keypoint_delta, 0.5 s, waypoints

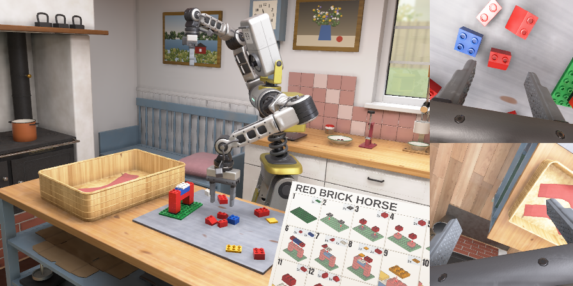R -104 82 1854, 0 100 0, 5 0 -100, 110. L 43 543 1319, 0 100 0, -91 0 42, 64. Base. Camera 618, 1 24 97, 100 -3 0

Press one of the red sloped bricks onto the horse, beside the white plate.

R500500500 L503510498521501490479501509 B500500500
